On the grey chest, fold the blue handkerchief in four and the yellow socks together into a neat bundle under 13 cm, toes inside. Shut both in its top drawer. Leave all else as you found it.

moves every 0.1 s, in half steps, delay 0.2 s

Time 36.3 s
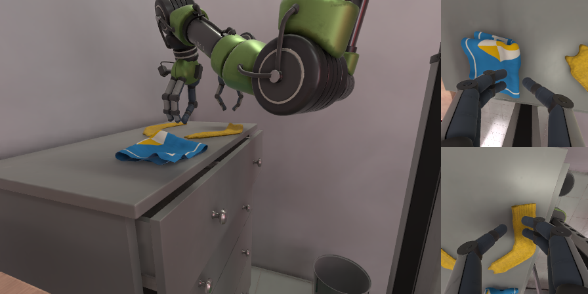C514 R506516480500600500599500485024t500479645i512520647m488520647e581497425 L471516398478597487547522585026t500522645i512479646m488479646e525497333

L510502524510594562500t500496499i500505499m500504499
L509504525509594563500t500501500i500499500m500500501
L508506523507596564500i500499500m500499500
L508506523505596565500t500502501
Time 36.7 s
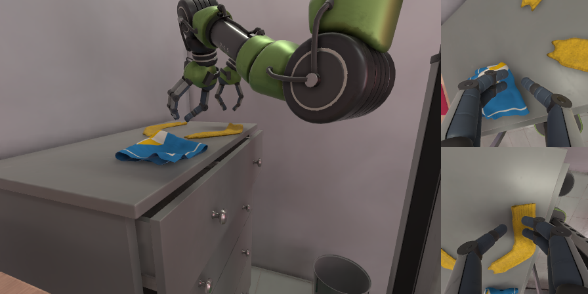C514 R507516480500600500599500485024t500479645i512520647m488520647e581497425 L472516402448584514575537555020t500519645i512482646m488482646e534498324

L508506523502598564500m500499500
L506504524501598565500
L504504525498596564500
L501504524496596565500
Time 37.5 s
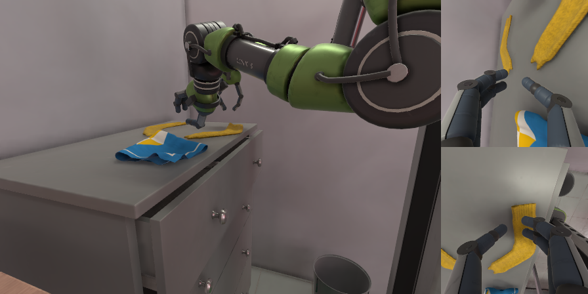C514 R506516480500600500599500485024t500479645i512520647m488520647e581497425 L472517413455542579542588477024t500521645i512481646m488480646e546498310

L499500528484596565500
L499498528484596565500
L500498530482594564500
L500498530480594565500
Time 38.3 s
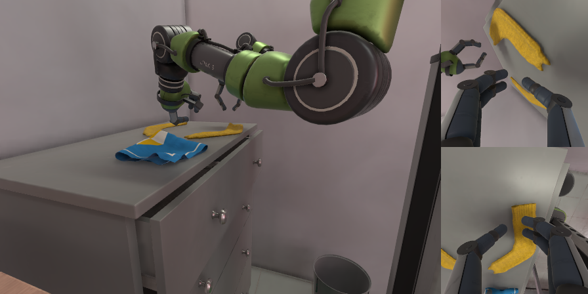C514 R506516480500600500599500485024t500479645i512520647m488520647e581497425 L473516423522551583438573472024t500521645i512481646m488480646e534498323

L504494534469590566500
L504494534467590565500
L506496533467588565500
L506494533465588566500
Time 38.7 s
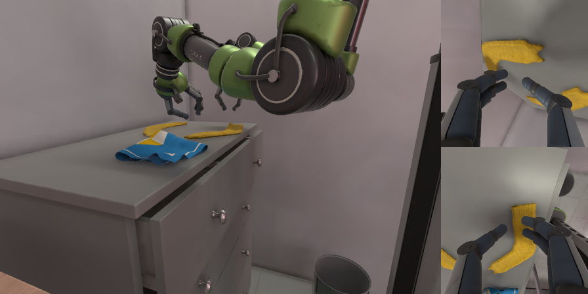C514 R506516480500600500599500485024t500479645i512520647m488520647e581497425 L474516428536574556409541505024t500521645i512481646m488480646e525496333

L508496532464588564500
L509494534462586565500
L509496529466576559500
L508496523472562549500
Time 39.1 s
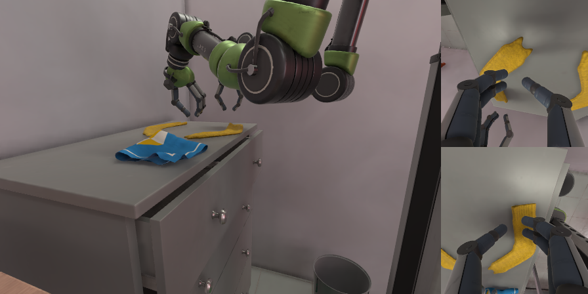C514 R506516480500600500599500485024t500479645i512520647m488520647e581497425 L475516434524595521412512547024t500521645i512481646m488480646e521493344

L506498515479542534500
L504498507490524519500
hold
hold
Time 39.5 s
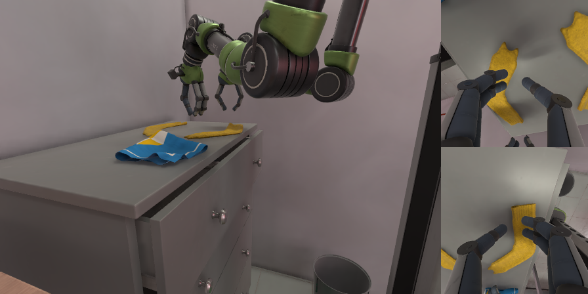C514 R507516480500600500599500485024t500479645i512520647m488520647e581498425 L475516437501600501432501573024t500521645i512481646m488480646e522491351

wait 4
L502498495
hold
hold
hold
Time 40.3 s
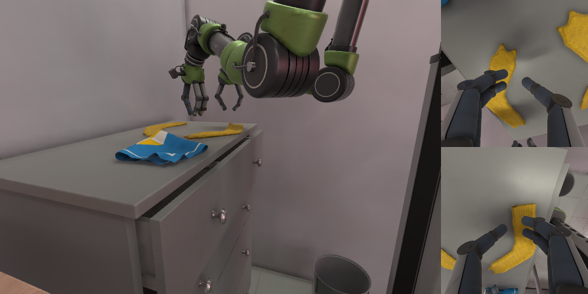C514 R507516480500600500599500485024t500479645i512520647m488520647e581497425 L475516437499600500434500575024t500521645i512481646m488480646e522491351

hold
R503518496 L501518497
R503538496 L501538497
R504560495500498500500 L501562497
R506570494 L501572497500500500500
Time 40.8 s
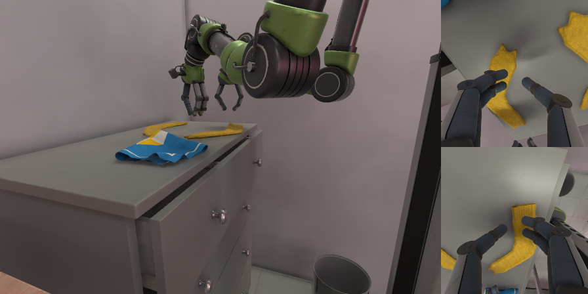C514 R506517480500600500599500485024t500479645i512520647m488520647e582498424 L475517437500600500434500575024t500521645i512481646m488480646e522491351

R505568497 L501568497
R505558497 L501558497
R502540499 L501542497
R501528497 L501528497
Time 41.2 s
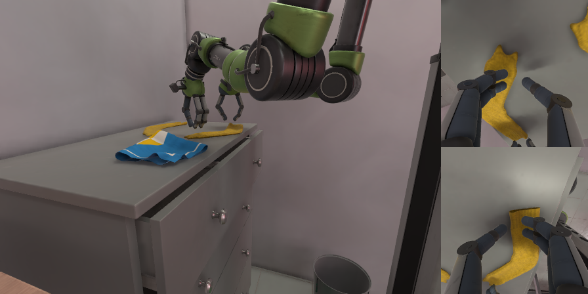C514 R507528480500600499599500486024t500479645i512520647m488520647e585498421 L475528437500600500434500575024t500521645i512481646m488480646e524493348

R501516497 L501514497
hold
R503506496500498500500 Li500499501
R501506497
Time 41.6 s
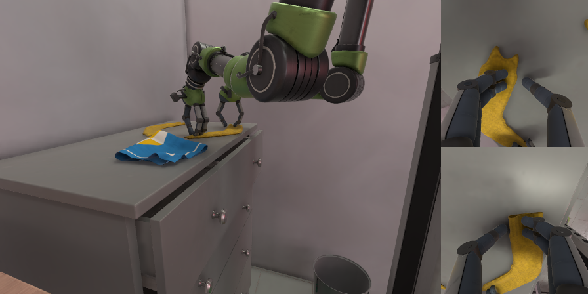C514 R507533480500600500599500486024t500479645i512520646m488520646e586498420 L475533437500600500434500575023t500521645i512481646m488480646e524493347

Li500498501
Ri500502501 Lm500499501
Rt500505500i500496501m500496501 Lt500495500i500504501m500503501
R503506496 L503504496m500504501
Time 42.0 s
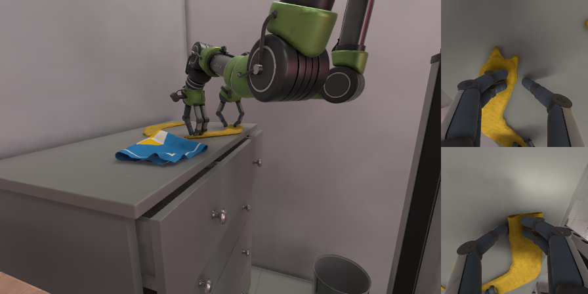C514 R507533480500600500599500487023t500479645i512519646m488519646e586498420 L475533437500600500434500575023t500521645i512481646m488481646e524493347

Rt500505500 Lt500495500
R505506497t500505500i500495500m500496500 L504506495t500495500i500505500m500505500
R505506497t500505500i500496500m500496500 Lt500495500i500505500m500505500
R505506497t500505500i500496500m500496500 L504506495t500495500i500505500m500505500
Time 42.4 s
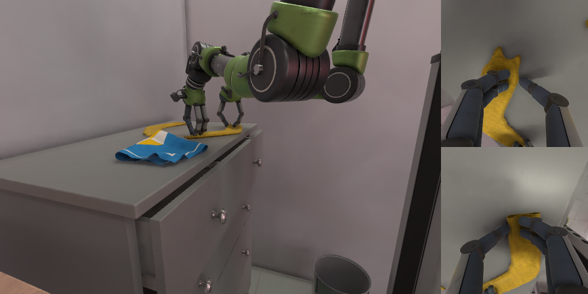C514 R508533480500600500599500487014t500484645i512515646m488515646e586498420 L475533437500600500434500575014t500516645i512485647m488484646e524493347

R505506497t500505500i500497501m500496501 Lt500495500i500504500
R505506497t500505500i500497501m500497501 L503504494t500495500i500504501m500503501
R507506496t500505500i500497501m500497501 L503504494t500495500i500503501m500503501
R507506496t500505500i500496501m500496501 L505504493t500495500i500504501m500503501
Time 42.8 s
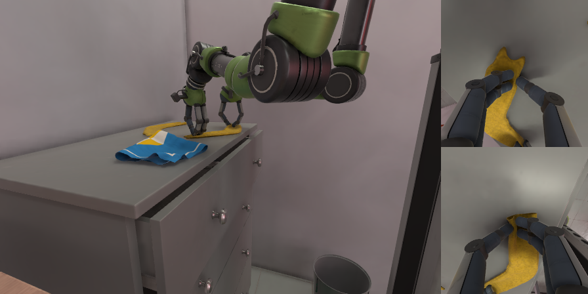C514 R508533480500600500599500487003t500490646i512510646m488510646e587498420 L476533436500600500434500575003t500510646i512491646m488490646e524493347

Rt500505500i500496501m500496501 Lt500495500i500504501m500504501
R505506497t500506500i500496501m500496501 L503506494t500495500i500504501m500504501
Rt500502499i500495500m500495500 Lt500495499i500505500m500505500
R505508497i500494499m500494499 Lm500506500
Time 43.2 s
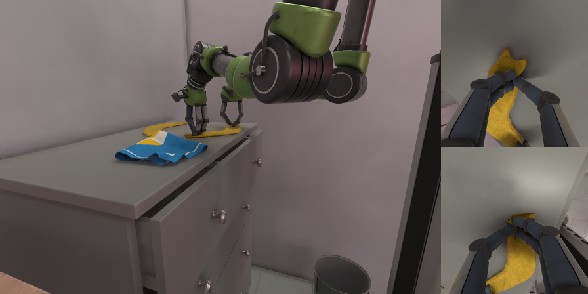C514 R509533479500600500599500487000t500492647i512506647m488506647e587498419 L476533436500600500434500575000t500506646i512495647m488494647e525493346

Rt500508497i500496498m500496498 L503508496t500493497i500504498m500504498
Rt500512495i500494497m500494497 Lt500489495i500507497m500506497
Rt500515494i500493496m500493496 Lt500487494i500508496m500508496
hold
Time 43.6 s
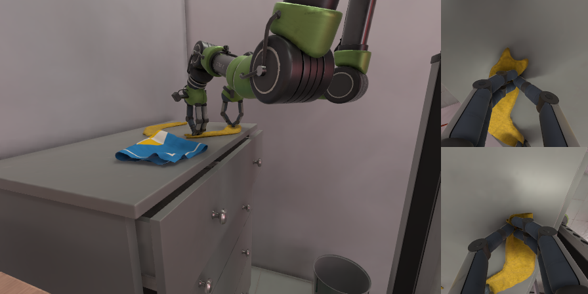C514 R509533479499600500599501487000t500491647i512504647m488505647e587498419 L477533436500600500434499575000t500506647i512497647m488496647e525494346

R504506498 L501504497
R504496498m500492497 L501494497
R502482499 L501480497m500506497
R497460499 L497460499503500501500
R488440502 L491440500507500505500
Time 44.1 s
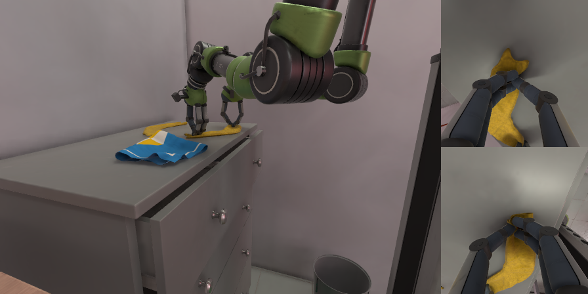C514 R509533479500600500599500487000t500493647i512505647m488505647e587498419 L477533435500600500434500575000t500504646i512497646m488497646e525494346

R472426506 L479426502516500514500
R454418511 L465420503525500521500
R436414516 L451416506534500530500
R424414520 L439416509540500533500
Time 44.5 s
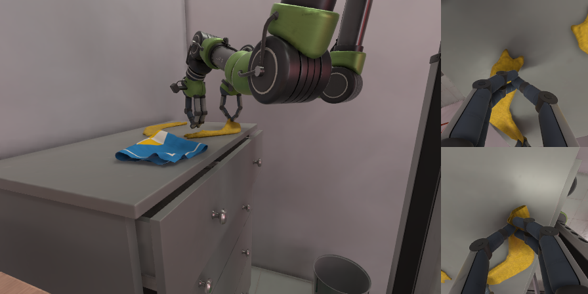C514 R508525480500600500599500487000t500493647i512505647m488505647e584498422 L475525436497600504434495575000t500503646i512497647m488497646e525494346

R417420523501500502500 L434422512540498533500t500502500i500499500m500499500
R411428524500502504500 L430432512535496531500
R406448527502502512500 L423450516522492525500
R400468528503504519500 L417470519512488519500t500499499m500501500
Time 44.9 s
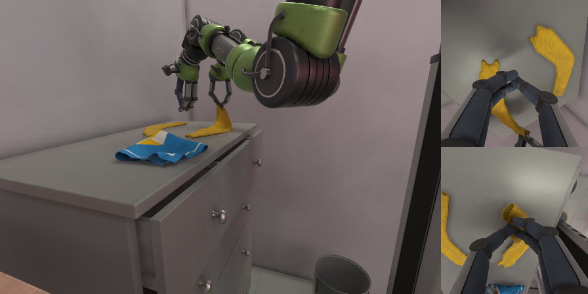C514 R496511484500600500599500487000t500493647i512505647m488505647e572495432 L465511438480595524437469571000t500504646i512497647m488496646e526495341

R394486531503504523500 L412486522502484512500t500498499i500501500
R390496531502506526500 L407496525497482511500
R388500532503506528500 L405500525493482508500i500501499
R386504533504506529500 L405502525492482506500i500501499
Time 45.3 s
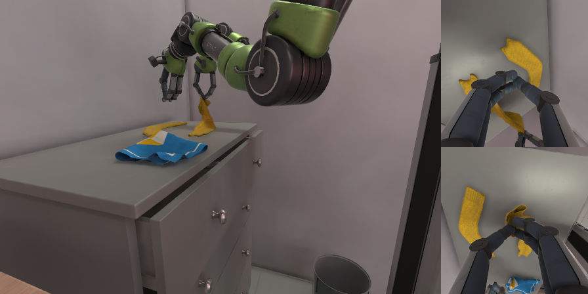C514 R479505489492600501599509485000t500493647i512505647m488505647e561491439 L451505442467589531437455563000t500505646i512496647m488496647e523494344

R386504533505504531500 L406502523492480506500
R388504532505504531500 L406502523492480506500
R388504532504506529500 L406502523490480507500
R390504531504506529500 L407504522490480507500
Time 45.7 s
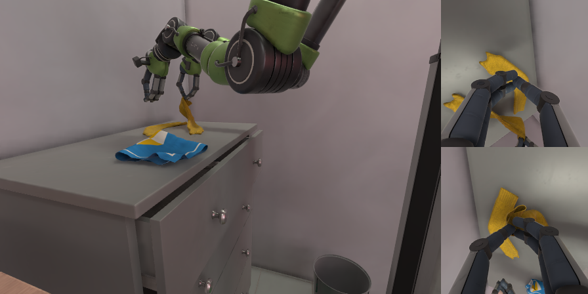C514 R459505494476597503596524483000t500493647i512505647m488505647e554487443 L435505446461589523433455559000t500505646i512496646m488496647e515489354

R394508531506506528500 L415506523493482508500
R404512528505506527500 L424510520495484507500
R433524522504504520500 L454520511496486505500
R462532513503504514500 L486530503496490502500
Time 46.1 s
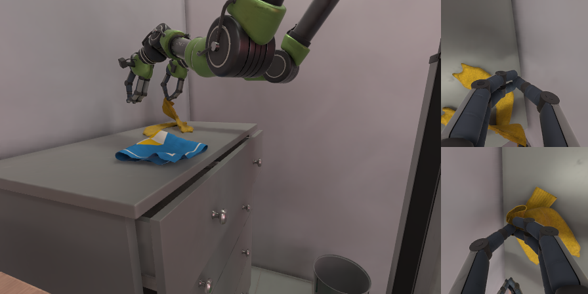C514 R439506500461592506590539481000t500493647i512505647m488505647e547482446 L418506450455588513428455553000t500505646i512496646m488496647e506481364

R498540505501504506500 L523538492499490498500
R521540498500504500500 L548538488503490496500
R538536496497504495500 L566536483505486493500
R545532492496506493500 L572532482506484490500
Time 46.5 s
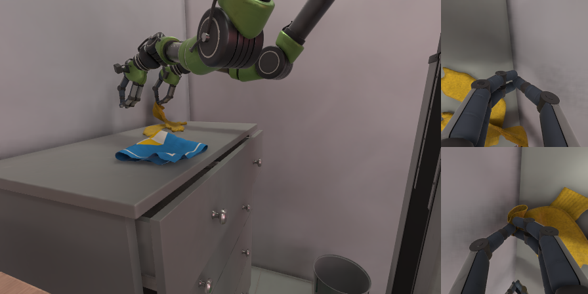C514 R430511503453588508586547479000t500493647i512505647m488505647e544479447 L413511452453588508425455549000t500505646i512496646m488496647e503477368

R545530492496506493500 L570532483509480491500
R547536491494508494500 L567536485510476493500
R545538492495508496500 L562538485511474494500
R545542492496508497500 L556540486512474496500
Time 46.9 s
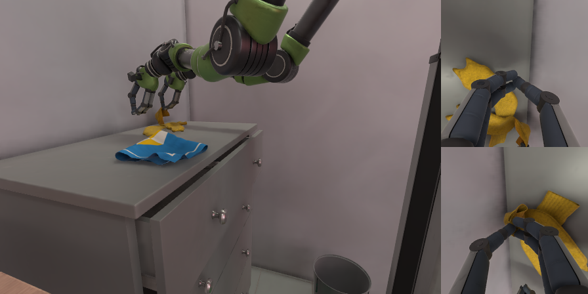C514 R437517503456590508586544476000t500493647i512505647m488505647e548483445 L425517449457590507419458540000t500505646i512496646m488496647e509481365

R539542493497506499500 L550542487510480497500
R534542491 L542542489508486498500
R528536492 L529538491504492498500
R520528494500502500500 L521530493
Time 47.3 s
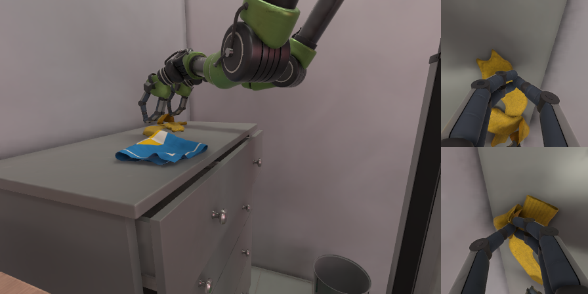C514 R444524502458591507586542471000t500493647i512505647m488505647e553486443 L434524448458590507413458525000t500505646i512496646m488496647e514484363

R512516496 L512518496
hold
R503500496
hold
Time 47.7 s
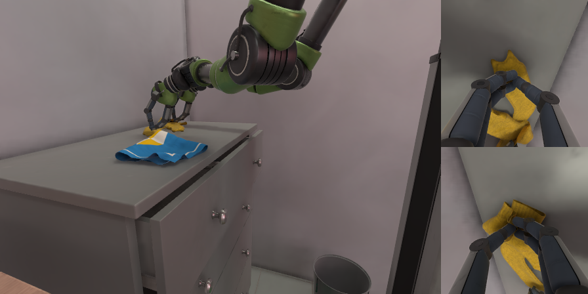C514 R448530501458591507586542470000t500493647i512505647m488505647e556488441 L438529447458591507412458522000t500505646i512496646m488496647e516486362

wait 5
R500496496
hold
hold
R501498497
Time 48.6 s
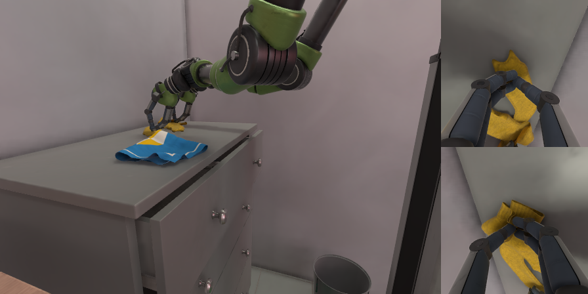C514 R448530501458591507586542470000t500493647i512505647m488505647e557488441 L439530447458591507412458522000t500505646i512496646m488496647e516486362

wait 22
R500496500492498498500 L501490497
R501492502481496494500 L501480497t500502500i500497500m500497500
R499488507469494489500 L503468501502498499500t500511500i500488500m500489500
R499488507463492486500 L506460506503494496500t500518500i500482500m500482500
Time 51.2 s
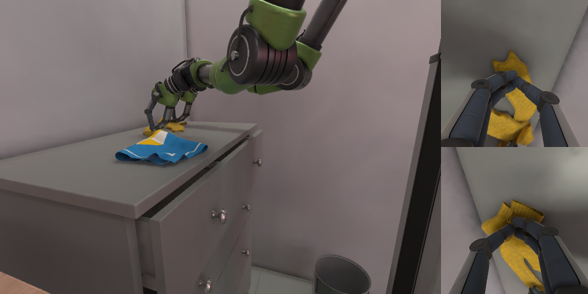C514 R448530501459591506586541470000t500493647i512505647m488505647e556488441 L439530447458591507412458522000t500505646i512496646m488496647e516486362

R499488507465492485500 L512462523505486488500t500517500i500483500m500483500
R500490504472494485500 L520468537508478477500m500488500
R502492504479496486500 L531476554511470469500
R501494502486496487500 L536480564514464463500
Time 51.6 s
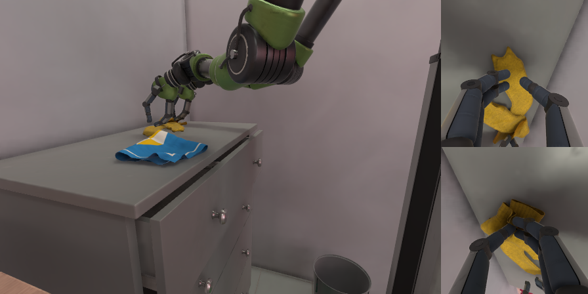C514 R448528502465593487590529466000t500493647i512505647m488505647e550483449 L439524448460592507410460518021t500520646i512482646m488482647e516484363

R500496500490496489500 L538484568515462460500
R502496499493498490500 L537486566513462461500
R501496497494498492500 L532490556512466467500
R501496497496498493500 L525490543509474475500
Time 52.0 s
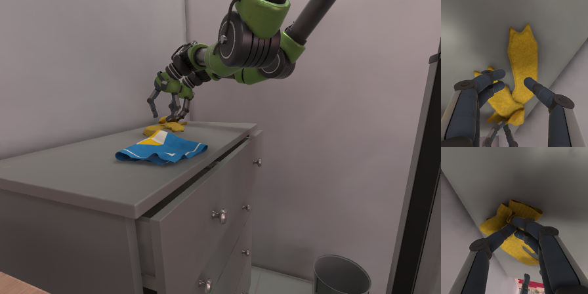C514 R448528503473594477592518466000t500493647i512505647m488505647e546478454 L445521459477597508403478498031t500525646i512477646m488476647e511475376

L517494523508484485500
L509494509
hold
hold
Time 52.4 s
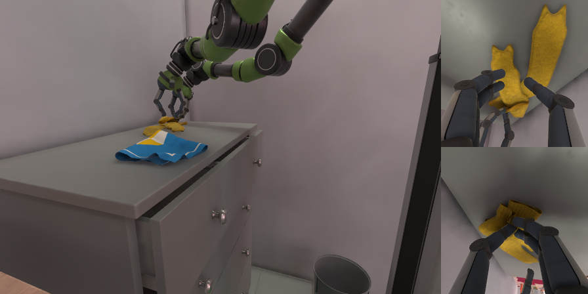C514 R448528503477594474593513467000t500493647i512505647m488505647e544476455 L450520467492599511402494481031t500525646i512477646m488476647e508464385

hold
hold
L502522499497498499500
L504544500496498497500
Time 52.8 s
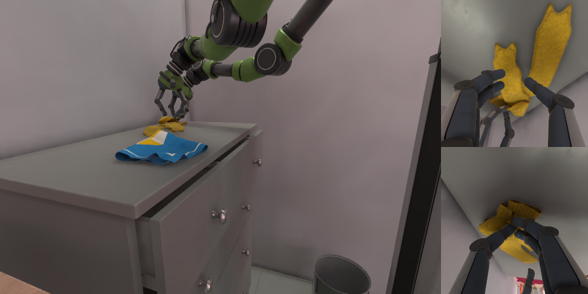C514 R448528503477594474593513467000t500493647i512505647m488505647e544476456 L450520468493599512402495480031t500525646i512477646m488476647e508464385

L506562499495498496500
L506564499496498497500
L505552497
L504536498
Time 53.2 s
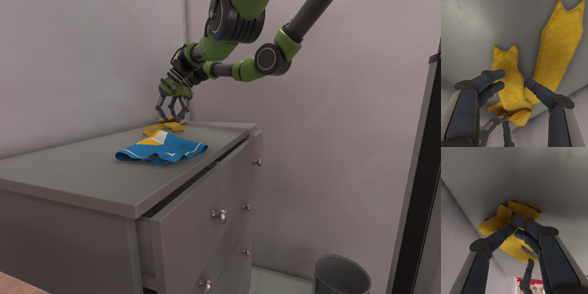C514 R448528503477594474593513467000t500493647i512505647m488505647e544476456 L450527468494599510402496479031t500525646i512477646m488476647e507461388

L503518496500500500500
L502506495i500499501
hold
L501506493i500497502
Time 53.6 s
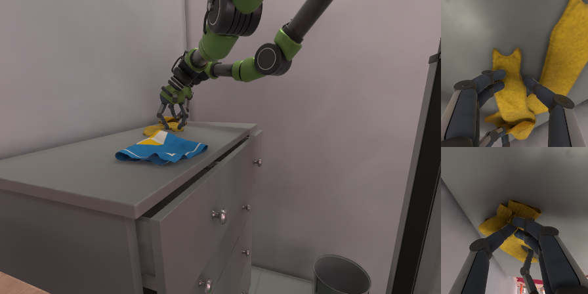C514 R448528503477594474593513467000t500493647i512505647m488505647e544476456 L451533469495599509402497478031t500525646i512478645m488476647e506457391

hold
Li500496502
Lt500494500i500502502m500505500
L503506494i500503501
Lm500505500
L503506494t500494500i500503501m500505500
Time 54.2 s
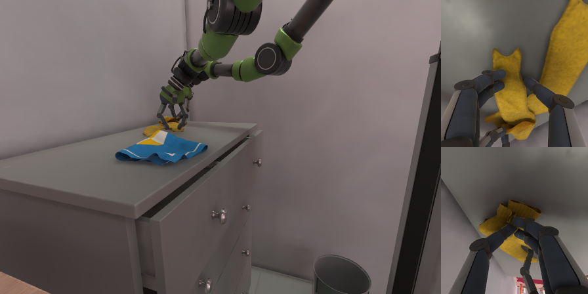C514 R448528503477594474593513467000t500493647i512505647m488505647e544475456 L451533469495599509402497478029t500524646i512478646m488477647e505456391

L503506494t500494500i500503501m500505500
L505506493t500494500m500505500
L505506493t500494500i500502501m500505500
L505504493t500494500i500502502m500505500
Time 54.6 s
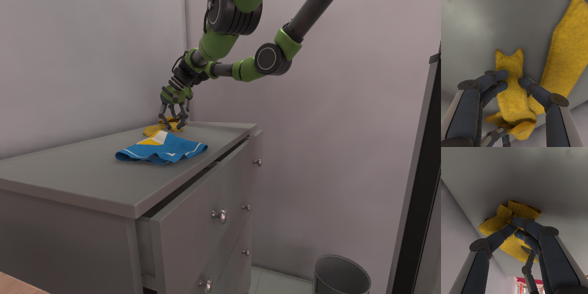C514 R448528503477594474593513467000t500493647i512505647m488505647e544475456 L451533469495599509402497478016t500516646i512483645m488483647e506456391

L505504493t500494500m500505500
L506504494t500494500i500502502m500505500
L506506494t500494500i500503501m500505500
Lt500494500i500503501m500505500
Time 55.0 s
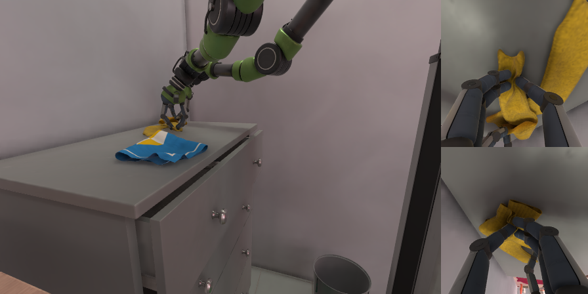C514 R448528503477594474593513467000t500493647i512505647m488505647e544475456 L452533469495599509402497478005t500510646i512487646m488488647e506457391

L505506493t500495499i500503501m500506500
L505506493i500503501m500506499
Lt500497499i500504501m500507499
Li500501501m500507499
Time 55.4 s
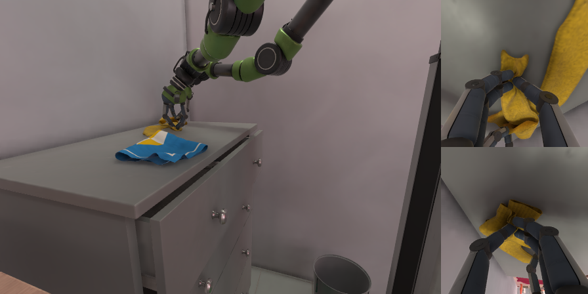C514 R448528503477594474593513467000t500493647i512505647m488505647e544475456 L453533469495599509402497478000t500505647i512490646m488492648e506457391

Lt500493497i500501500m500505498
Lt500489495i500504498m500508496
Lt500486493i500506497m500510495
Li500506498
Lt500487494
hold
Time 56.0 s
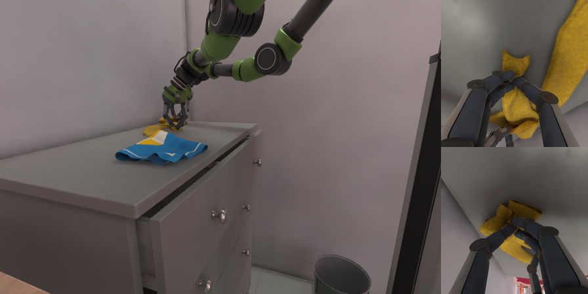C514 R448528503477594474593513467000t500493647i512505647m488505647e544475456 L453533469495599509402497478000t500505646i512492646m488494648e507457391

R501494497 L502500492
R501484497 L502490492501502502500
R501472497501500502500 L502476490503504505500
R501458497504502503500 L498458488506508511500
R503450496507502505500 L491442480507512512500
R502444495510500506500 L484434470506514515500
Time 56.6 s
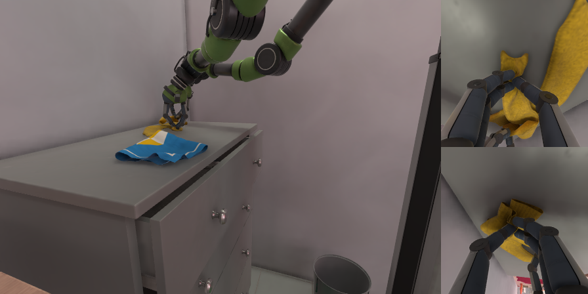C514 R448526503477594474593513467000t500493647i512505647m488505647e544476456 L453532469494599509402496479000t500505646i512492646m488494648e508460389

R502444495511498508500 L473432462502518517500t500489495m500509496
R498442496513498507500 L463432456499520516500i500505498m500508496
R496444497514498509500 L456432451498520517500m500509496
R496444497515498508500 L452432448498522517500m500508496
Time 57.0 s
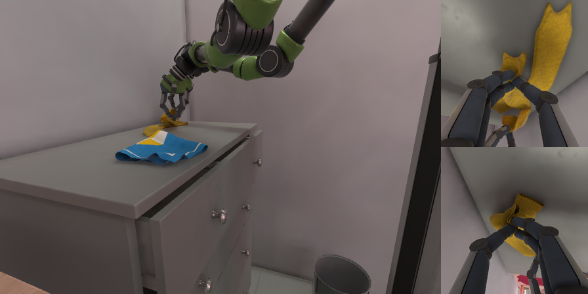C514 R448517503474594479593518467000t500493647i512505647m488505647e545477454 L450522466487598513402488487000t500504646i512492646m488494648e510470381

R495446496515498508500 L451436449497522520500t500491496i500504498m500508497
R494450497516498509500 L448440453497522520500t500493497i500503499m500506497
R482460496515500512500 L441452461495520521500
R470476498515500512500 L431468473492518520500
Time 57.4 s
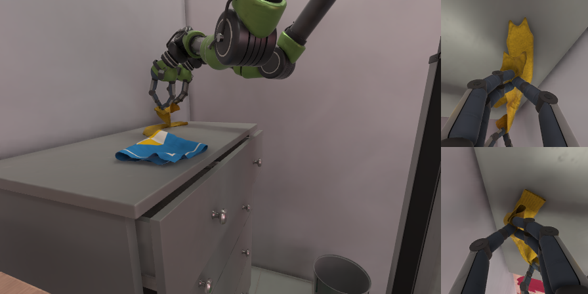C514 R447508503470594486592525470000t500493647i512505647m488505647e546479452 L442511458479597514402478499000t500504646i512492646m488494648e510476374

R453490497516500514500 L421484483489518522500
R444502498519500515500 L412496492488518524500
R440506498519500515500 L410502496486516525500
R440508498519500515500 L410504498486516525500
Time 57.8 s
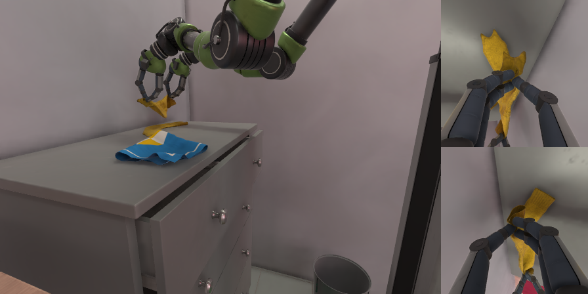C514 R442503503463593495590534473000t500493647i512505647m488505647e545479451 L431504453469594513406467512000t500504646i512491646m488493648e508477371

R446506497516500514500 L419504497487514523500t500492497m500507498
R457506496514502513500 L436502498490512519500t500491496i500504498m500508497
R471504497 L455502497494508514500t500490496i500505498m500509497
R485500497506500506500 Lt500493497i500503499m500507497
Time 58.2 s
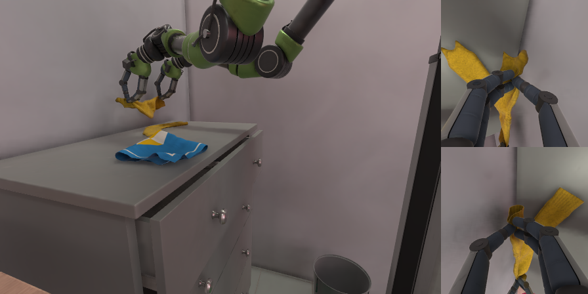C514 R432505504456590504587544477000t500493647i512505647m488505647e543478449 L415505453457590509413456523000t500504646i512491646m488493648e503474372

hold
hold
hold
hold
